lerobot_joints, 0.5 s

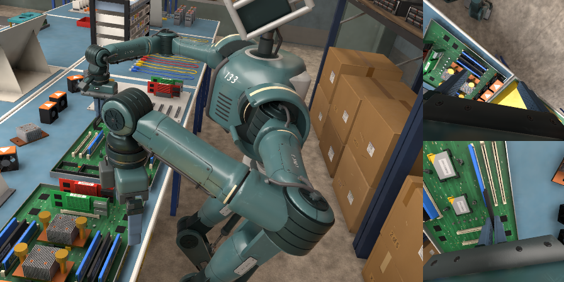R joints 84 48 -86 94 -94 90 -32, 493 -241 85, -1 0 -100, 98 -21 -1, 6. L joints 103 85 -82 114 -80 108 -134, 351 408 219, 0 0 -100, -26 97 0, 110. Torso joints 369. Base. Camera 312 913 679, -16 -85 -50, -99 12 12
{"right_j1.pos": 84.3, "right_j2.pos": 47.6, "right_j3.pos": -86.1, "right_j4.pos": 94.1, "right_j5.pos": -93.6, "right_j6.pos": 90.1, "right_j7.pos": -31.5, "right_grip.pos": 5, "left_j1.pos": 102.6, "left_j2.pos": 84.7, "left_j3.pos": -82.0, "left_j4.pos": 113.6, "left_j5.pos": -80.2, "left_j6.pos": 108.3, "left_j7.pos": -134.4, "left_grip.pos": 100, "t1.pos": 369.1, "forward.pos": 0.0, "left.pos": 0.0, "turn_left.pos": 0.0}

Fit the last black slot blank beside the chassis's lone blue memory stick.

{"right_j1.pos": 82.0, "right_j2.pos": 33.2, "right_j3.pos": -87.1, "right_j4.pos": 83.9, "right_j5.pos": -96.2, "right_j6.pos": 87.6, "right_j7.pos": -27.3, "right_grip.pos": 0, "left_j1.pos": 102.6, "left_j2.pos": 84.7, "left_j3.pos": -82.0, "left_j4.pos": 113.6, "left_j5.pos": -80.1, "left_j6.pos": 108.3, "left_j7.pos": -134.4, "left_grip.pos": 100, "t1.pos": 369.1, "forward.pos": 0.1, "left.pos": 0.0, "turn_left.pos": 0.0}
